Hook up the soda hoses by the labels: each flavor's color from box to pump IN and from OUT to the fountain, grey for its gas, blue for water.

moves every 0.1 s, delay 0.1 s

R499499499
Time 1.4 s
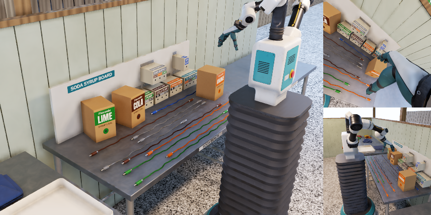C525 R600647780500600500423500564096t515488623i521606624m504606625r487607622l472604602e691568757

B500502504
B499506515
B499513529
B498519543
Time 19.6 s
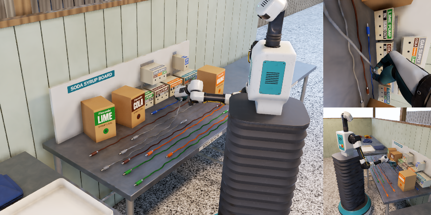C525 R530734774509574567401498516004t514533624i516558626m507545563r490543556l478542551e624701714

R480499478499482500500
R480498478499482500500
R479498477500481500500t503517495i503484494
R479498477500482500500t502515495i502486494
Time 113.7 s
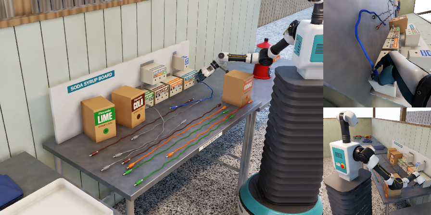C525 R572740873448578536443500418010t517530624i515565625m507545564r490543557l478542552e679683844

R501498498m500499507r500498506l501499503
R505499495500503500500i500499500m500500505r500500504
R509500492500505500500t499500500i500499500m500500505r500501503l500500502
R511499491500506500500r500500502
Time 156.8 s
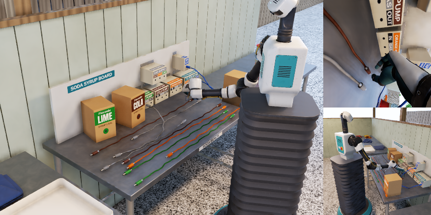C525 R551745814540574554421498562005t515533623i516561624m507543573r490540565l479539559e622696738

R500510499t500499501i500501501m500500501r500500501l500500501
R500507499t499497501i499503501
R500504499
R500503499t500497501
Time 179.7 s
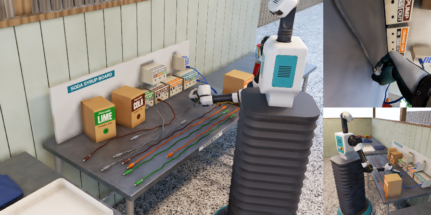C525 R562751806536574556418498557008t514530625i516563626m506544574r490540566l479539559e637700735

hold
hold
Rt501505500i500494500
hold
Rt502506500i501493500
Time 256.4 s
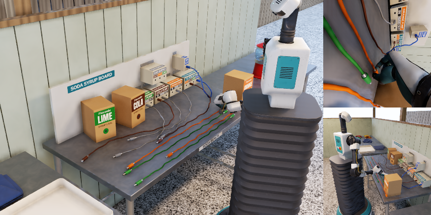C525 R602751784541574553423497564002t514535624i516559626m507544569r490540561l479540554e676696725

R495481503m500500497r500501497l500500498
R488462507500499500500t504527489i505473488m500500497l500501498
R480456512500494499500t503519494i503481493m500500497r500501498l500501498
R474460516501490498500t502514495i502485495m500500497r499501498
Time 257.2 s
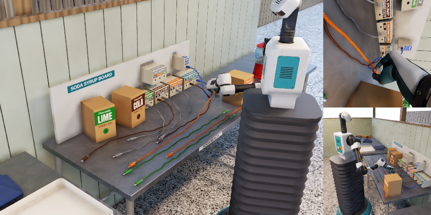C525 R584725797532573560412500547003t514534624i516559626m507545563r490542556l478541551e669687747

R468466520500488499500
R469468518500488499500
R480479511t503517495i503483494
R493492503501498500500
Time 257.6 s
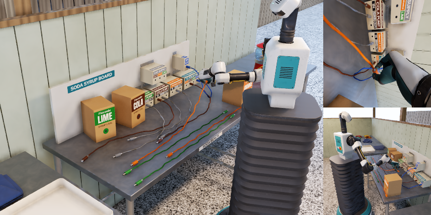C525 R572713804524573564406502533003t514534624i516559626m507545563r490543556l478541551e663679759

Rt503515496i503485495
Rt502515495
hold
hold
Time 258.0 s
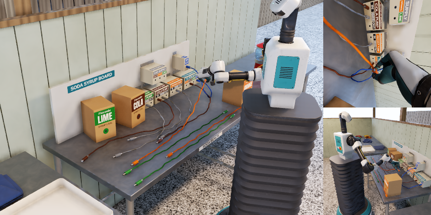C525 R572713804524572565406501533003t515534625i517559626m507545563r490543556l478541551e663679759

B499498500
B497494500
B493487500
B490481500
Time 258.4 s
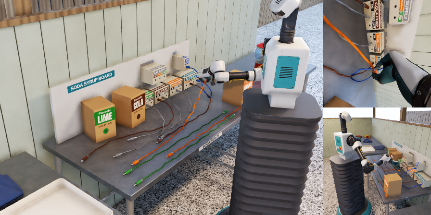C525 R573713805524572565406502533003t515534624i517559626m507545563r490543556l478541551e663679760

B487475500
B485470500
B483467500
R500497498 B482466500
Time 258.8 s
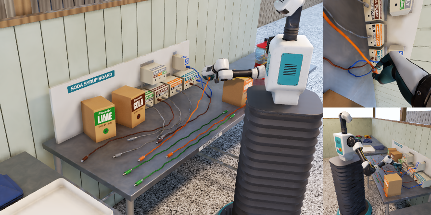C525 R582713818524572565406502533003t515534624i517559626m507545563r490543556l478541551e673679773

B482467500
B483469500
B485471500
B487475500
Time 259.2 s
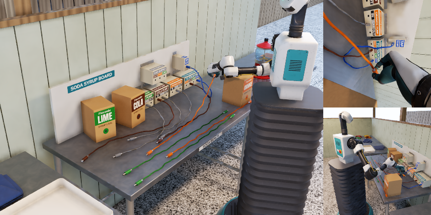C525 R591713829524572565406501533003t515534624i517559626m507545563r490543556l478541551e681679782

B491482500
B494488500
B497494500
hold
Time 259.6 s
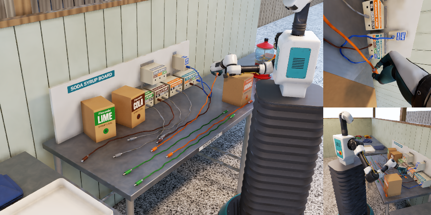C525 R596713836524572565406501533003t515534624i517559626m507545563r490543556l478541551e686680790

hold
hold
hold
hold
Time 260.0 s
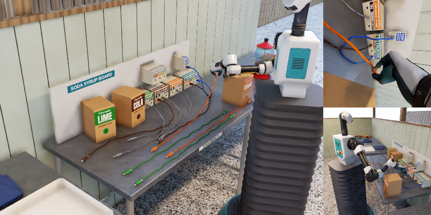C525 R596712835524572565406501533003t515534624i517559626m507545563r490543556l478541551e686679790

hold
hold
hold
R491495504500492499500
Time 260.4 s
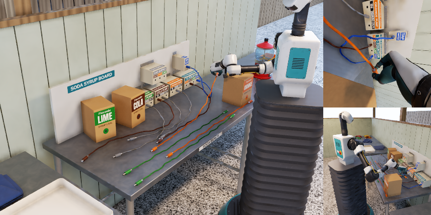C525 R596713836524572565406501533003t515534624i517559626m507545563r490543556l478541551e687679790

R482492510500484498500
R479491513500481497500t503516495i502483494
R479491512500481497500t503519493i502480492
R479490512501480498500t504522492i503477491
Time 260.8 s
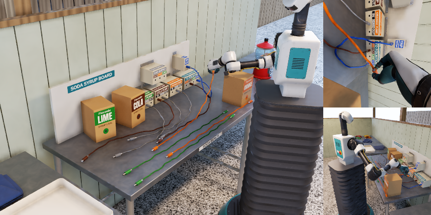C525 R588710841510571569401505508003t515534624i516559626m507545563r490543556l478541551e686669799

R479490512500480498500t503525490i504475489
R480490512500481497500t503528488i505473487
R479490512500481497500t503530486i506470485
R479492513500481497500
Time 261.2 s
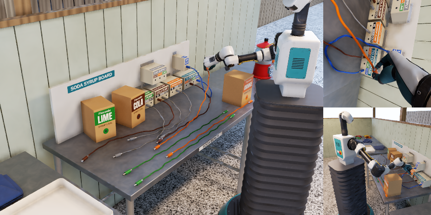C525 R578706847493571570403510480002t516535624i516559626m507545562r490543556l478541551e683660805

R479493514500481498500
R479498513500480498500
R480503512501480497500
R484512507501480497500
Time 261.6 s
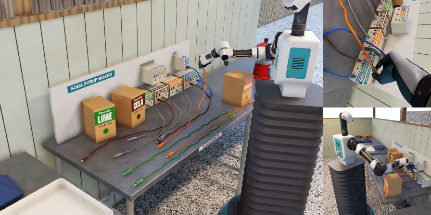C525 R569706853476572566413513453002t516535624i516559626m507545562r490543556l478541551e674663804

R490519502500480497500
R495524498500480497500t502526489i505473488
R497525496501481498500t502528488i505472487
R496530493501485498500t502527489i505473488
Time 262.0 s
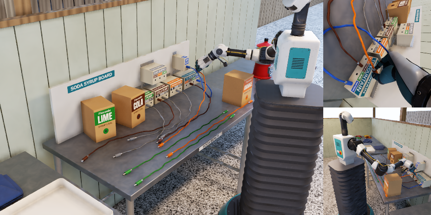C525 R565716853461573557430516431002t516535624i516559626m507545562r490543556l478541551e666668802

R494534491500489499500t501519493i503481492
R489537486t501514496i502485495
R485535483
R484527482t501516495i503482494
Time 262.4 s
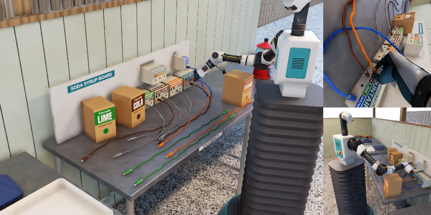C525 R560732848456573552437517424003t515534625i516559626m507545562r490543556l478541551e657677794

R486518484t501515495i503484494
R491511489
R496509493
R499504496
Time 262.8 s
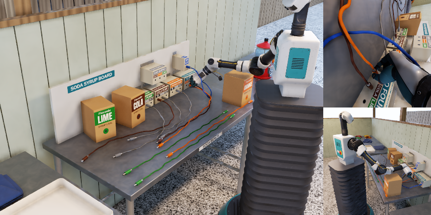C525 R555739844456573553437517424003t515533625i517558626m507545562r490543556l478541551e651681789

Rt502516495
hold
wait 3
R502497499
hold
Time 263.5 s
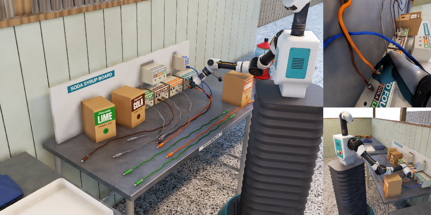C525 R555740843456573553437517424003t514533625i517558626m507545562r490543556l478541551e651681789

hold
hold
R498498501499500498500t504516495
R496498503499501497500
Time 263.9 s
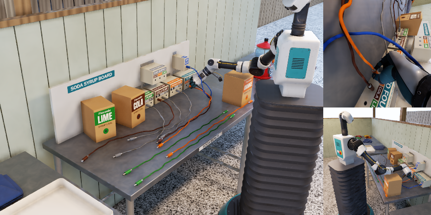C525 R556739843457573553437517424003t514533625i517558626m507545562r490543556l478541551e650681789

R496498503
R497498501
R498497501
R499498500
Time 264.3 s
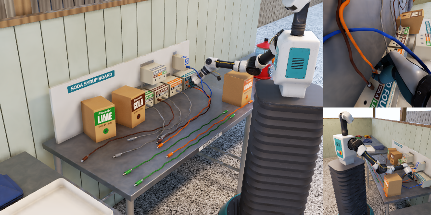C525 R554739845459575552437518425003t516533625i517558626m507545562r490543556l478541551e647680789

R498498500
R498497501
R498497501
hold
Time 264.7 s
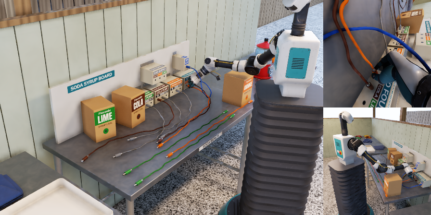C525 R553739846459575552437518425003t516533625i517558626m507545562r490543556l478541551e644679788

R500498499500500500500
hold
hold
R499497500500498500500
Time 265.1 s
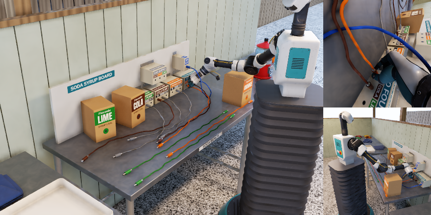C525 R553740846459575552437518425003t516533625i517558626m507545562r490543556l478541551e643679788

R497497501499496500500
R496497502499496500500t502518494i502484494
R496497503500497500500t501521492i502481493
R495496503500498500500t500524491i503479491
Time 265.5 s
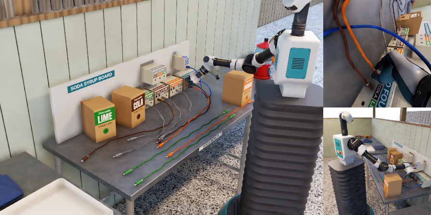C525 R552740847457576549441517421003t518533625i517558626m507545562r490543556l478541551e639676789

R495496503501498500500t500526490i504476490
R495496503501499500500t500528488i505472487
Rt501531486i505470485
hold
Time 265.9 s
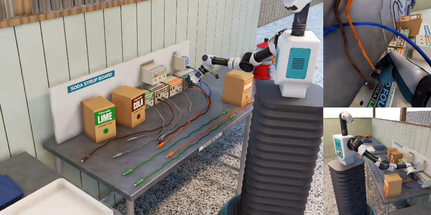C525 R551740847456576548442517420002t518534624i517559626m507545562r490543556l478541551e635674789

hold
hold
R500498499
R502499498
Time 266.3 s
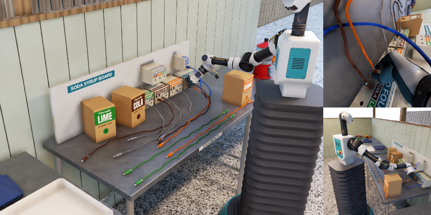C525 R551740847456576548443517420002t518535624i516559626m507545562r490543556l478541551e636674789

hold
Rt500527489i505472488
Rt499523491i504476490
Rt500526489i505473488
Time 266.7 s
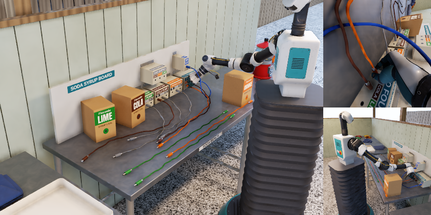C525 R551740847456576548442517420002t517534624i516559626m507545562r490543556l478541551e637675789

Rt500529487i504470485
R501499498t500527488i503471486
Rt500513496i501486495
Rt501499500i501500500
Rt501497500i501503500
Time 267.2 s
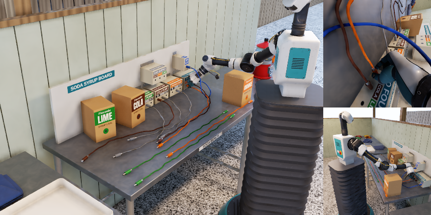C525 R551740847456576548442517420004t516534625i516559626m507545562r490543556l478541551e637675789

Rt501496500i501505500
Rt499495499i499506499m500499504r500499502l500499502
Rt499496500i499504499m500498507r500498506l501498505
Rt498499500i498501499m500499508r500499505l500499504
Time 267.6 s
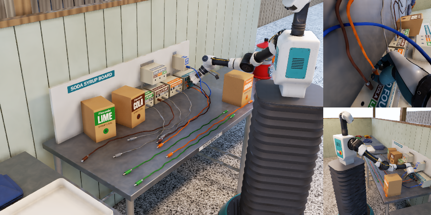C525 R551740847456576548442517420011t516528624i517565626m507544566r490542558l478540553e637675789

Rm500500506r500499503
R503497497500501500500i499499500m500500505r500500502l500500502
R507497494501503501500m500500502r500500502
R510498491501504501500m499500502r500500502
